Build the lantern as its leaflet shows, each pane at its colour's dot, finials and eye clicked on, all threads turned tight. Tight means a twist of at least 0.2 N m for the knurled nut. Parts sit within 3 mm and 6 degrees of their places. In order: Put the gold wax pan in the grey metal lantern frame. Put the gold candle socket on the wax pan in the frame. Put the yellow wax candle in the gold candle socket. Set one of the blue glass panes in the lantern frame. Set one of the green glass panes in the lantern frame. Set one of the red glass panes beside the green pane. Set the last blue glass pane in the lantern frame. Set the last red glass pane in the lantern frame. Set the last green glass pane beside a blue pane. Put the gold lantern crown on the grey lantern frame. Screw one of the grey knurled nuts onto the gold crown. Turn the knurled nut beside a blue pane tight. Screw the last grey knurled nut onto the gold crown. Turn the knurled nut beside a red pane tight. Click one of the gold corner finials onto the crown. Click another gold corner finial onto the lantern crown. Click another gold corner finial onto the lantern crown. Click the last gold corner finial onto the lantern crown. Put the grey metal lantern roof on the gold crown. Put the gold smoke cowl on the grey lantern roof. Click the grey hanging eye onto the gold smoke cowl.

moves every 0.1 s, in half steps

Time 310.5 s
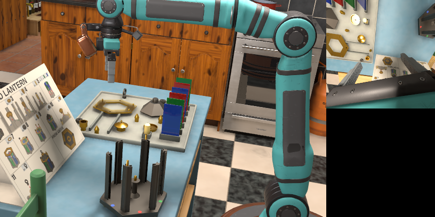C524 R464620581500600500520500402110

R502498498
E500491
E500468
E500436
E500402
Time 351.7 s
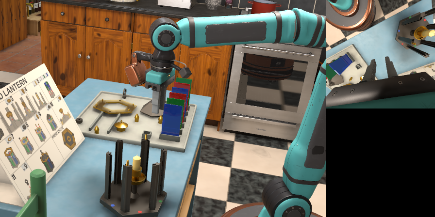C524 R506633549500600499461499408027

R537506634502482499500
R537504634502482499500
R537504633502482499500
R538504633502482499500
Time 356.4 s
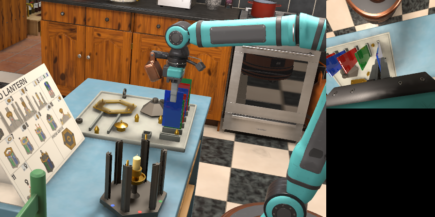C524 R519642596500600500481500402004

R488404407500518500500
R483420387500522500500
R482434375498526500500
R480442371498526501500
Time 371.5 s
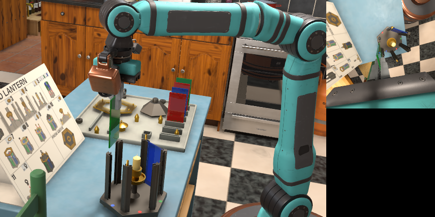C524 R477615505500600500597500474004

R501504502
hold
hold
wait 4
R503496503
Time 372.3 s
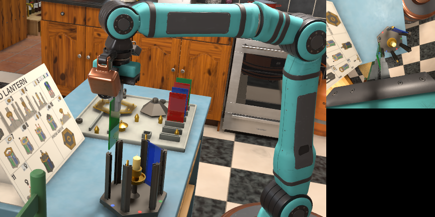C524 R477616505500600500597500474004

hold
hold
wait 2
R502500501
R502504501
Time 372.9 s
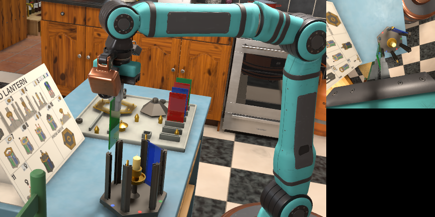C524 R477616505500600500597500474004

R502506501
R501506502
R501506502
R501508502
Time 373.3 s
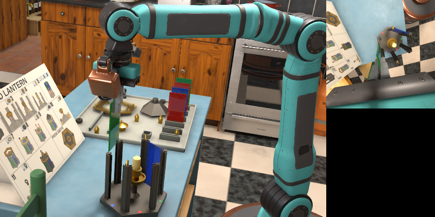C524 R477618505500600500597500474004

R502508501
R502508501
hold
R502502499
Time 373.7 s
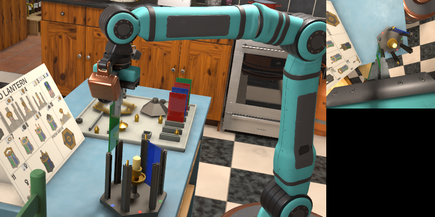C524 R477619505500600500597500474004

hold
hold
hold
R502516501
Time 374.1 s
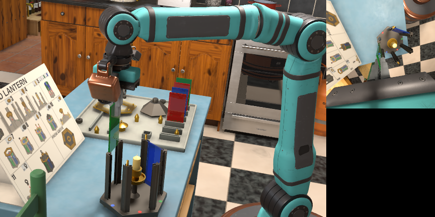C524 R477620505500600500597500474004

R502538501
R502568501
R501588502
R502606501
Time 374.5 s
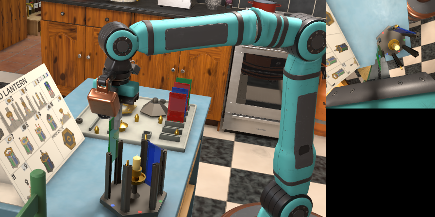C524 R477632505500600500597500474004

R502614501
R502604501
R502582501
R502556501
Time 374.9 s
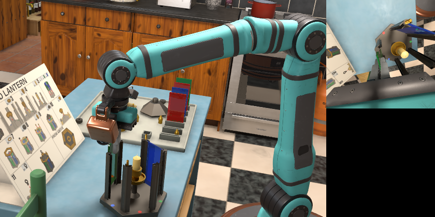C524 R477649505500600500597500474004

R502536501
R502520501
R502510501
hold
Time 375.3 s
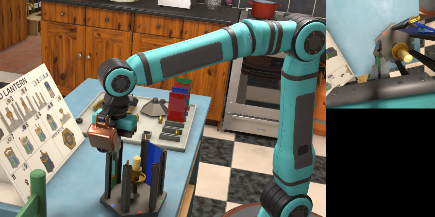C524 R477653505500600500597500474004

hold
hold
R501498502500500500511
hold
hold
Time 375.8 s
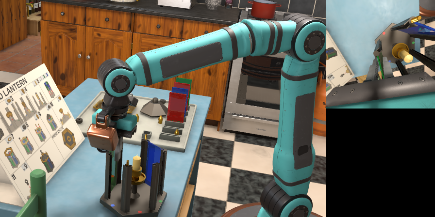C524 R477653505500600500597500474015

R502498499
hold
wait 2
R502480501
R502458501
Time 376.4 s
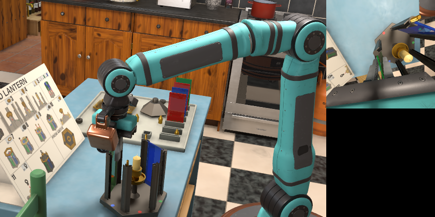C524 R477653505500600500597500474015

R502430501
R503410505
R507396519500506500500
R515396540500512500512
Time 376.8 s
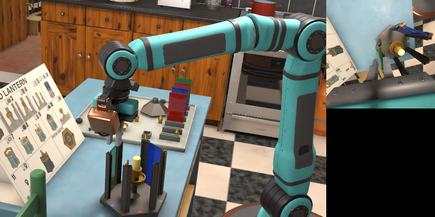C524 R477639506500600500596500473015

R528420571500524500500
R540448599500534500500
R548476619500540500500
R549494625500542500500
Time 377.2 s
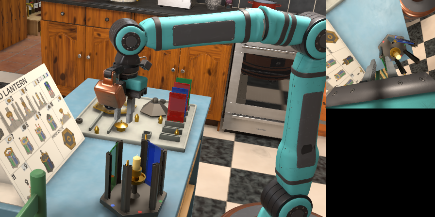C524 R482629520500600499591500457027

R550502627502542499500
R549506628502544499500
R550506629503544501500
R551506629503544500500
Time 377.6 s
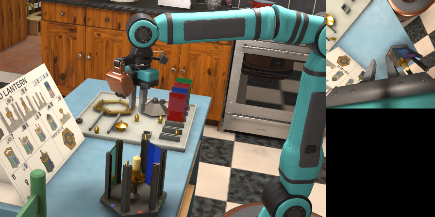C524 R491630541500600499577499436027

R550506627503544500500
R550508626501544499500
R551506627501544501500
R551508627502542501500
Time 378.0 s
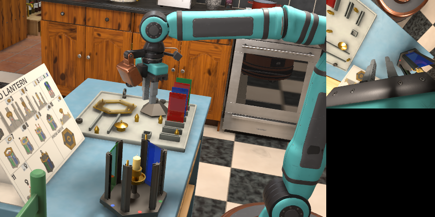C524 R499631563500600499558499419027

R551506628502542501500
R550508628503542499500
R549506627503544499500
R551506628503544499500
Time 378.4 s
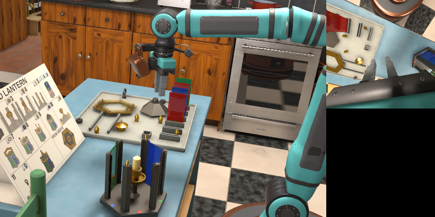C524 R507632584500600499536499407027

R551506627503544499500
R551506630503544499500
R551506628502544500500
R550510627502542500500
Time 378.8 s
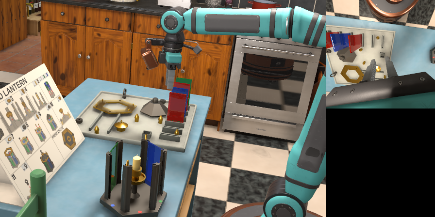C524 R515634605500600499511499401027

R550522625502542500500
R546536617502540498500
R535546590502530498500
R524552560502520498500
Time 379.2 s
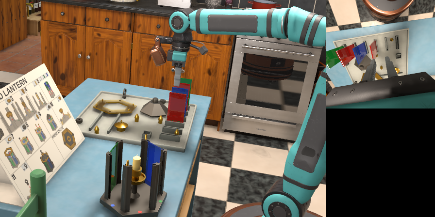C524 R522639625500600499488499401027

R514544531502510500500
R508534513
R505520503
R502510502
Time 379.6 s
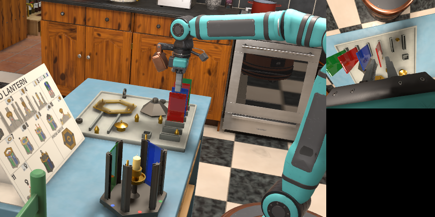C524 R524645629500600500484500401027

R502504500
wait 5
R502498498
hold
hold
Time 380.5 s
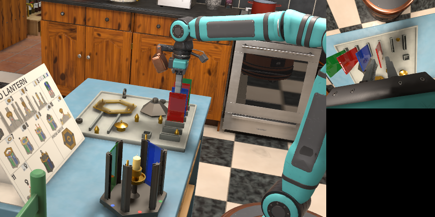C524 R524646629500600500484500401027

R504504497
R503512495
R503526495
R502538498
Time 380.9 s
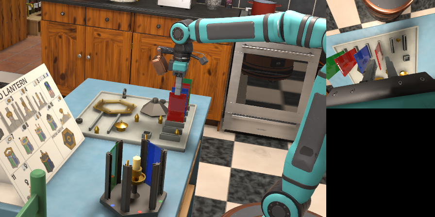C524 R524649628500600500484500401027

R502544500
R502542500
R502534498
R502524498
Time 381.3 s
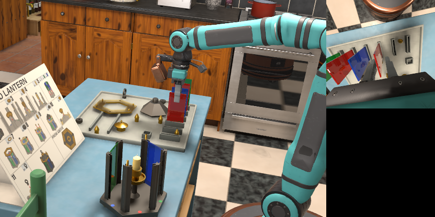C524 R524656628500600500484500401027

R502514498
R502508500
hold
hold
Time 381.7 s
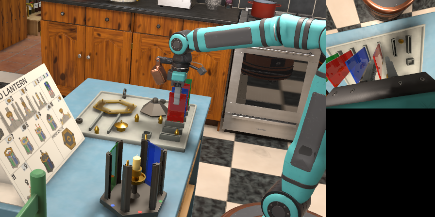C524 R524658628500600500484500401027

R502498500500502500473
hold
hold
hold
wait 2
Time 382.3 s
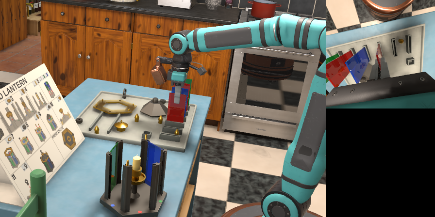C524 R524658628500600500483500401004

R502480498
R502458498
R502428498
R501408496
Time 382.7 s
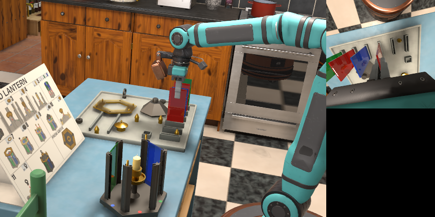C524 R524651628500600500483500401004

R496392478500496500500
R488390455500494500500
R479402424500492500500
R470422399500490500500
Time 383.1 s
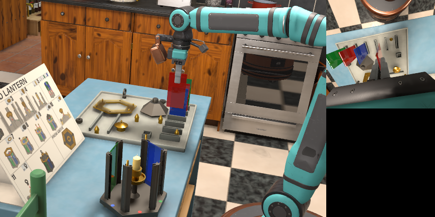C524 R522634620500600500486500401004

R465442382500488500500
R462452376498486500500
R462458373498486500500
R463460371498486500500
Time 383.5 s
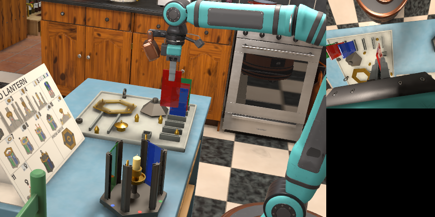C524 R515626600501600501494501400004

R461462370498486502500
R462462370498486502500
R463462371498486500500
R461462372498486500500
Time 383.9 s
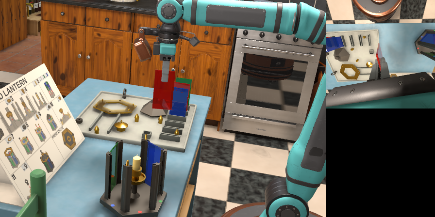C524 R508620578500600501502501400004

R462462371498486500500
R461462372498486500500
R461462372498486500500
R460464370498486500500
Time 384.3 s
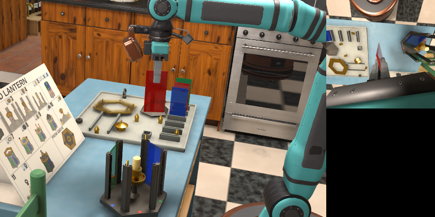C524 R501613557501600501511501401004

R461462371498486502500
R461464370498486500500
R462464371498486500500
R460468372498486500500
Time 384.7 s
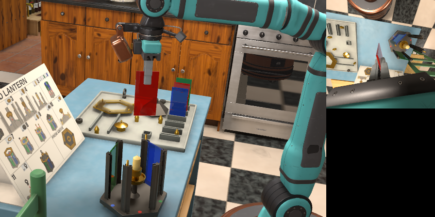C524 R495607535500600501519501402004

R460486373498486500500
R465508383498486500500
R476534417
R486550455
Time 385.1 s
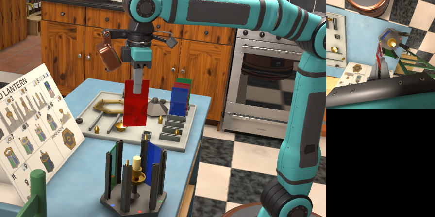C524 R489609518501600501526500403004

R496550484
R499538498
R502522501
R501512502
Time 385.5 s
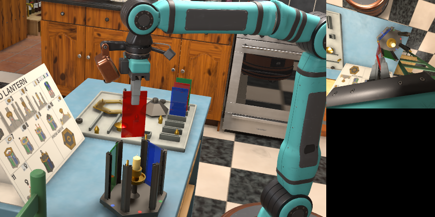C524 R489616517501600500526500403004

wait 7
R501498502
hold
hold
hold
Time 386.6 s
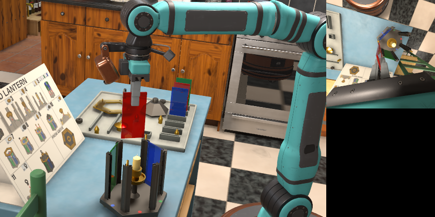C524 R488616517501600500526500403004

hold
R504500501
R504504501
R504506501
R502508501
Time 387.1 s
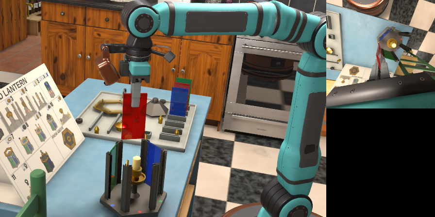C524 R489617517501600500526500403004

R502508501
R502506501
R502506501
R502506501
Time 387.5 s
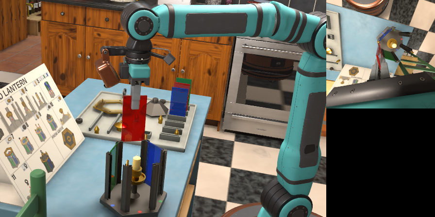C524 R489619517501600500526500403004

hold
hold
hold
hold
R502516501
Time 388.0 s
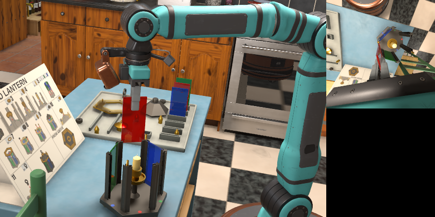C524 R489620517501600500526500403004

R502538501
R502568501
R502588501
R502608501
